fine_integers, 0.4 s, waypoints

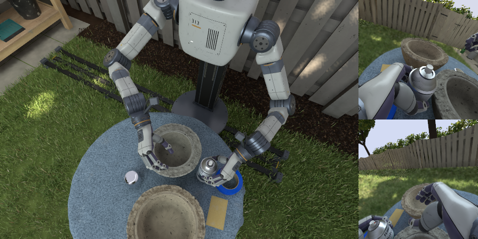R 641 110 227, -2 80 -60, 96 18 21, 49, tips 15 15 125, 21 80 126, 4 80 125, -12 80 122, -27 79 110. L 570 245 103, 24 -76 -60, -95 -30 0, 57, tips 15 -10 124, 21 -81 125, 4 -83 126, -12 -82 122, -28 -78 109. Base. Camera 823 250 898, -44 -23 -87, -48 88 1
64141,11029,22666,-14465,-19257,-9405,4941,1508,1547,12461,2074,7951,12582,422,8026,12545,-1241,8011,12195,-2708,7883,10991,57007,24549,10263,19552,-14261,9714,5686,1482,-976,12436,2093,-8058,12529,423,-8266,12569,-1233,-8155,12150,-2755,-7784,10891,0,0,0

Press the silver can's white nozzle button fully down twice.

59015,18973,23036,-12386,-20702,-9436,3272,1511,2164,12462,2073,6869,12585,423,7135,12546,-1240,7092,12197,-2708,9082,10891,57018,24550,10265,19560,-14257,9733,4171,1552,-5473,11234,1998,-5919,12137,504,-6178,12069,-1233,-7542,12131,-2749,-7768,10892,4,-11,0
